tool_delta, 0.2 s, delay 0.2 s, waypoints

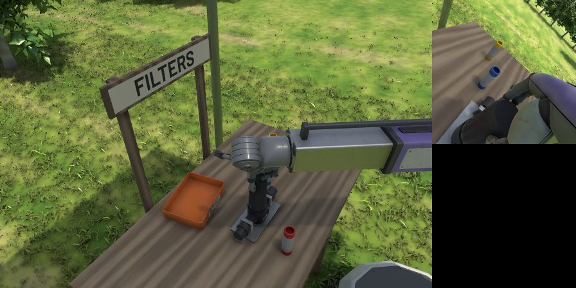R 94 664 644, -1 100 0, 55 1 84, 48, tips 15 16 122, 24 80 123, 6 79 123, -9 30 75, -17 31 66. Base. Camera 1688, -3 62 78, 100 5 0

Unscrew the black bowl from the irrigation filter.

R500500500500500407485t503530491i498482497m500483496r500499495l502499494 B500500500
